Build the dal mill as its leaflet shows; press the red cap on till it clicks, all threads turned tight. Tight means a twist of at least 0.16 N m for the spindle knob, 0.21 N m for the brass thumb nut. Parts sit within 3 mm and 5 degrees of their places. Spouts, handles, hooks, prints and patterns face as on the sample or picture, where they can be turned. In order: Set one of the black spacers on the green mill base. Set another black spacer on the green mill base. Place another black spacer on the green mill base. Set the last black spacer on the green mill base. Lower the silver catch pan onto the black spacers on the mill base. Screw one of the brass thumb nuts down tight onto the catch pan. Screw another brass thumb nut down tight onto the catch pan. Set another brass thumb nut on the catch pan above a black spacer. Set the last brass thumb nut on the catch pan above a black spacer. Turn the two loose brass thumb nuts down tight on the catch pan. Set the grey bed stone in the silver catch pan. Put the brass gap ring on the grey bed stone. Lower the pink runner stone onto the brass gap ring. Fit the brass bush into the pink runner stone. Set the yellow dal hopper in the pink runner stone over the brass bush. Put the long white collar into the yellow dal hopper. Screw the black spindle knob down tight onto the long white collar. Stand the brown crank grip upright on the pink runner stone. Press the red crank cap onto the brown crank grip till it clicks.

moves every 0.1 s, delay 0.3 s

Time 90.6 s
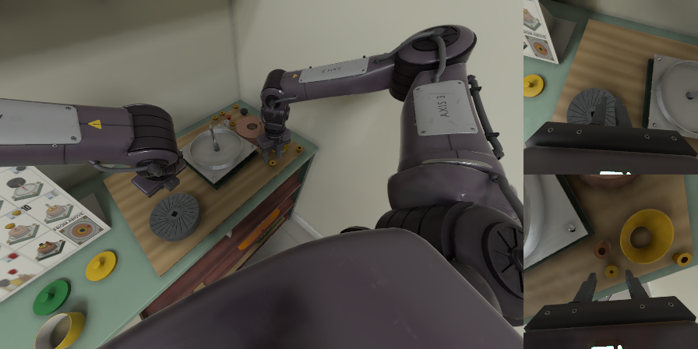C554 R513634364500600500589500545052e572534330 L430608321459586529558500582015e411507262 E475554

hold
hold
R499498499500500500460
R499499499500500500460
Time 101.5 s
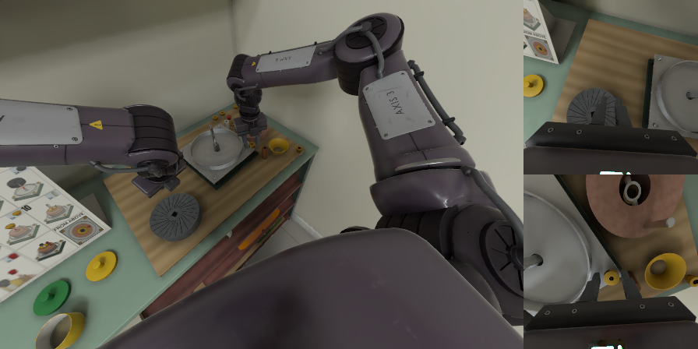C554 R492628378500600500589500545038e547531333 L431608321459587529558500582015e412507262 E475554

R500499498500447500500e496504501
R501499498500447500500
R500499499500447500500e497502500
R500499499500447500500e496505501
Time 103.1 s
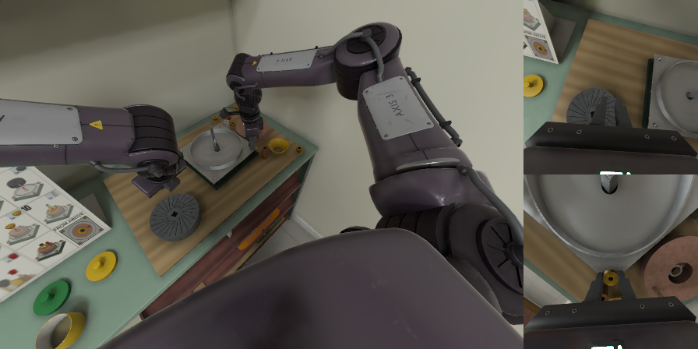C554 R493628378500600500496500600026e548534333 L431609321459587529558500582015e412507262 E475554

R500499498500553500500e496497499
R499499498500553500500
R499499498500553500500e496502500
R499499498501552500500
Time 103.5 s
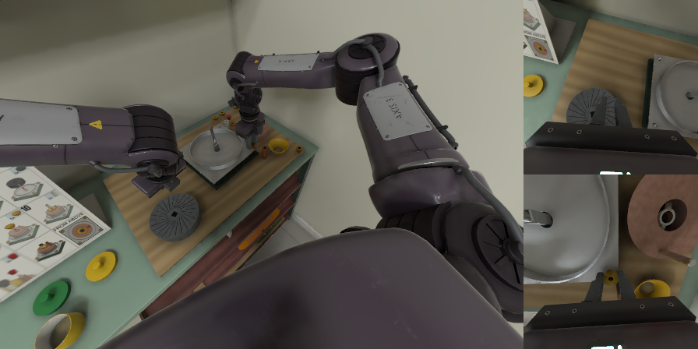C554 R493628378500600500570500572026e549537334 L431608321459586529558500582015e412507262 E475554

R499499498500553500500e496501500
R499499498500553500500e495501500
R499499498500553500500e495501500
R499499498500553500500e494501500
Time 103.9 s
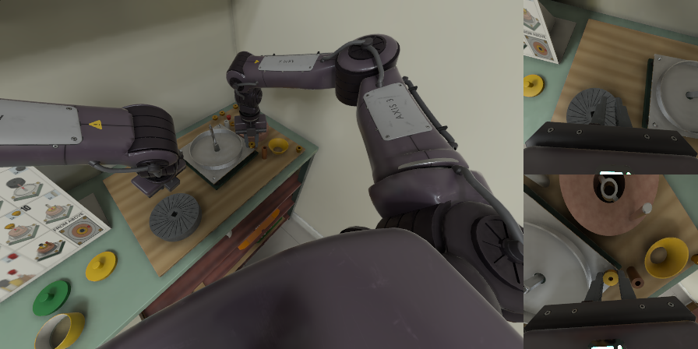C554 R493628378500600500599500488026e549537334 L431608321459586529558500582015e412507262 E475554

R499499498500552500500e495501500
R499499498500553500500e496502500
R499499498500553500500e497502500
R499499498500553500500e496501500
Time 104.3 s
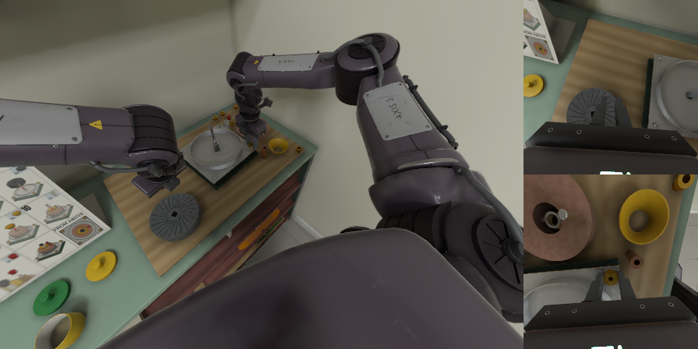C554 R493628378500600500568500426026e549537334 L430608321459586529558500582015e412507262 E475554

R499499498500553500500e495501500
R498499498500553500500e495502500
R498499499500553500500e496503500
R498499499500552500500e496502500
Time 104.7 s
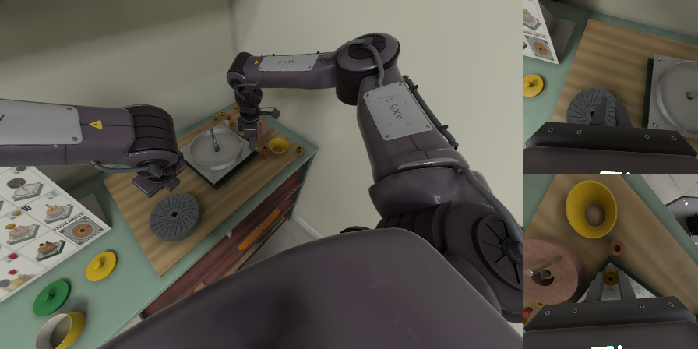C554 R493628378500600500483500401026e549537334 L430608321459586529558500582015e412507262 E475554

R499499499500552500500e496501500
R499499499500553500500e496502500
R499499499500551500512
R499499499500536500500
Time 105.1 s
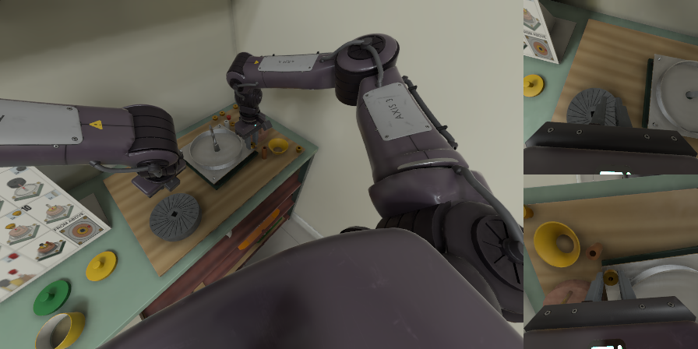C554 R493628378500600500423500436026e549537334 L430608321459586529558500582015e411507263 E475554

R499499499500520500500
R499499499500509500500
hold
hold
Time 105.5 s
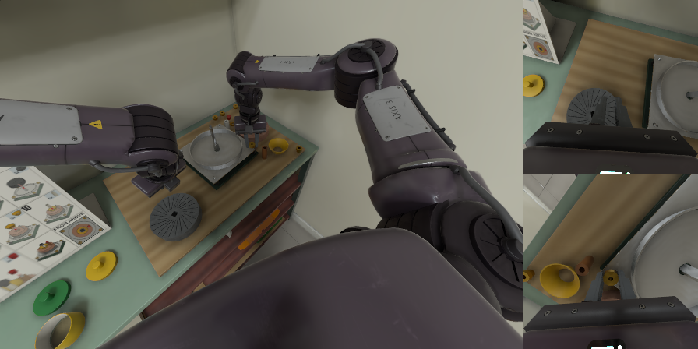C554 R493628378500600500400500497026e549539334 L430608321459586529558500582015e412507263 E475554

hold
hold
hold
hold
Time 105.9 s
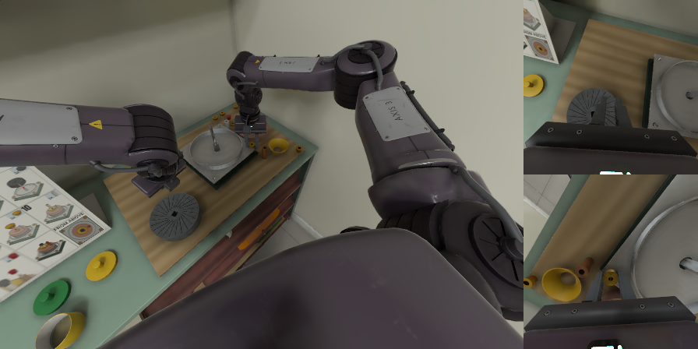C554 R493628378500600500400500499026e549540335 L430608321459586529558500582015e412507263 E475554

hold
hold
hold
hold
R501499498
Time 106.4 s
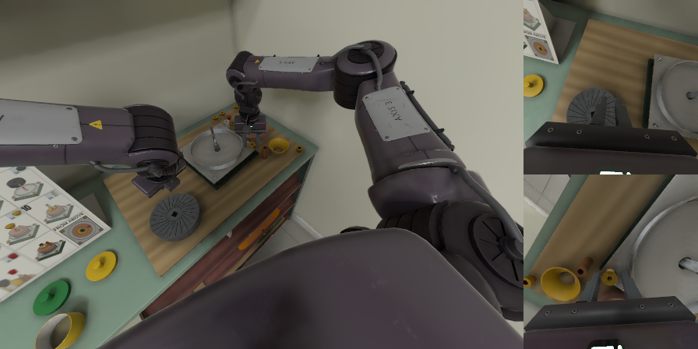C554 R492628378500600500400500499038e549539334 L431608321459587529558500582015e412507262 E475554

hold
hold
hold
R500499499501495500500
R500499499501486500500
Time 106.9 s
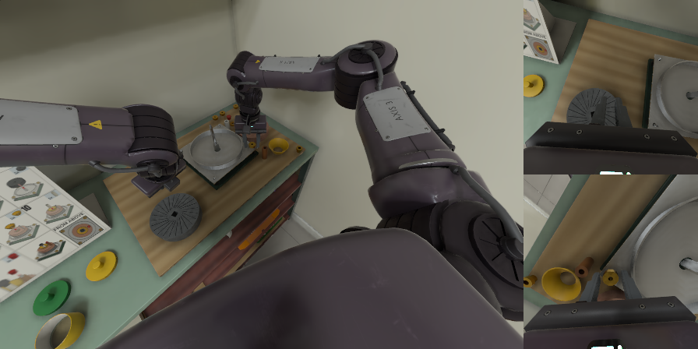C554 R493628378500600500400500499038e550539334 L431608321459586529558500582015e412507262 E475554

R500499498500470500500e494494499
R500499498500455500500
R500499498500448500500
R500499498500447500500e491491498
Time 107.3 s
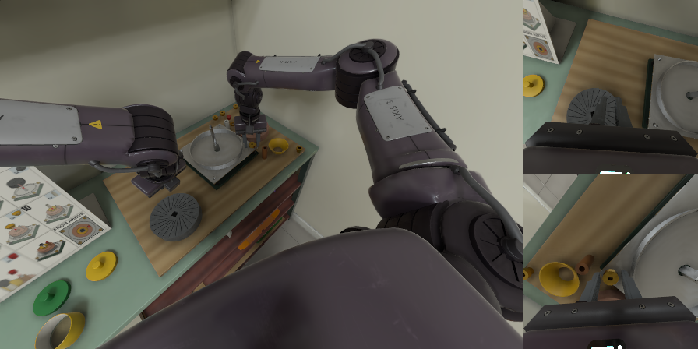C554 R493628378500600500403500474038e549538334 L431608321459586529558500582015e412507262 E475554

R500499499500448500500
R500499499500448500500
R500499499500447500500
R500499498500447500500e496498499
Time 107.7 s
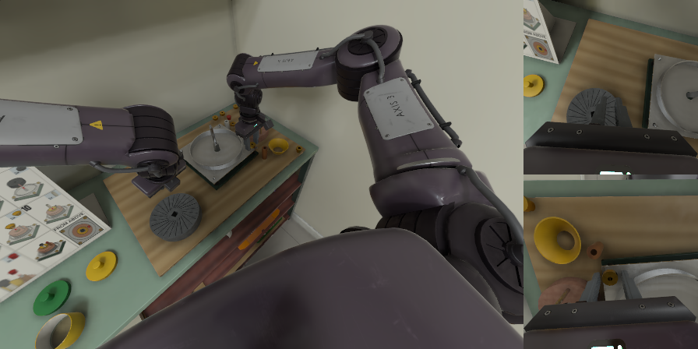C554 R493628378500600500443500418038e548534334 L431609321459586529558500582015e412507262 E475554

R500499498500448500500
R501500498500448500500e498502500
R501499499501447500500e498507502
R501499499500447500500
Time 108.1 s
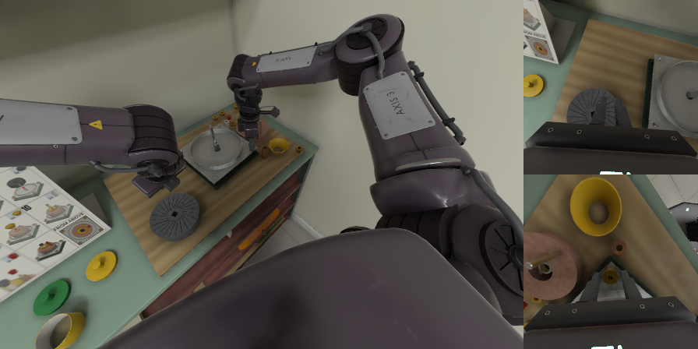C554 R493628378500600500520500402038e547531333 L431608321459586529558500582015e412507262 E475554

R500499499500447500500e495501500
R499499498500447500500
R500499498500448500500e496502500
R500498499501448500500e498505501
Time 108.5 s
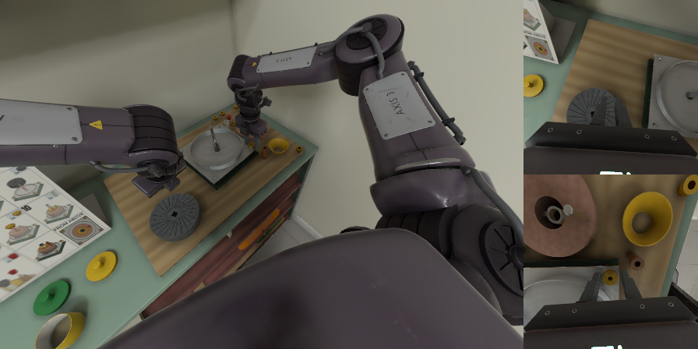C554 R493628378500600500585500448038e547531333 L431608321459586529558500582015e412507262 E475554

R501500499500447500500
R500499499500447500500e496501500
R500499498500448500500e498505501
R501500498500448500500
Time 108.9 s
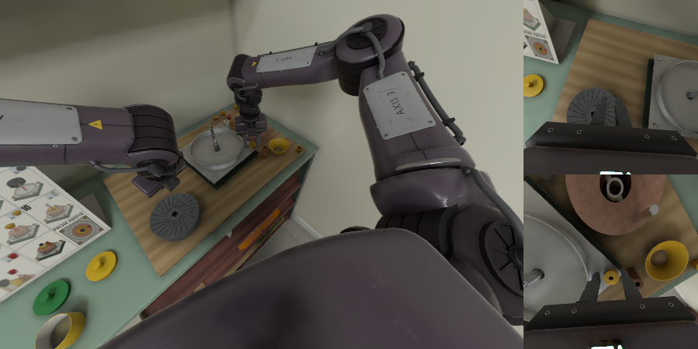C554 R493628378500600500593500536038e547531333 L431608321459586529558500582015e412507262 E475554

R500499499500447500500e496501500
R500498499500447500500e497504501
R501499498500448500500e497504501
R500499498500447500500e496502500
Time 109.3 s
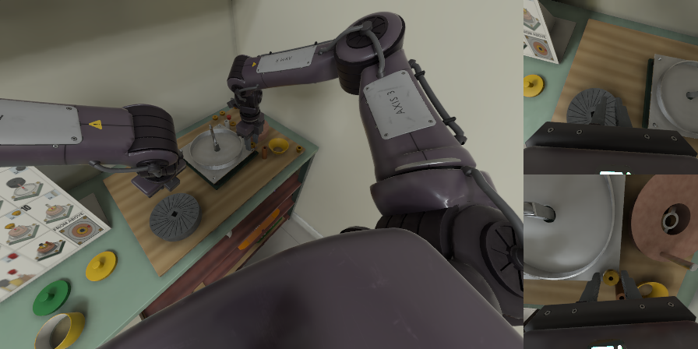C554 R493628378500600500548500588038e547531333 L431608321459587529558500582015e412507262 E475554

R500499499500447500500e495502500
R500499499500450500462
R500499498500464500500
R500499498500481500500
